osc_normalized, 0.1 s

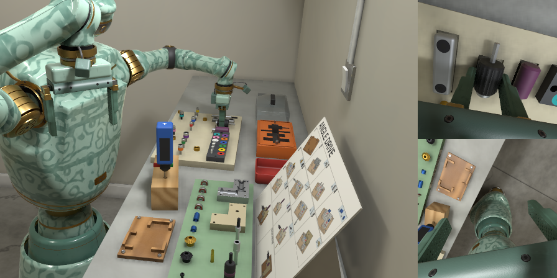R 378 -316 312, 1 0 -100, -53 -84 0, 110. L 376 466 41, 0 0 -100, 28 -96 0, 33. Base. Camera 904 -939 631, -35 85 -40, 92 40 4

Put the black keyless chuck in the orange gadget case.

[0.000, 0.000, 0.000, 0.000, 0.000, 0.000, -1.00, 0.009, 0.005, 0.098, 0.000, 0.000, 0.000, 1.00, 0.000, 0.000, 0.000]
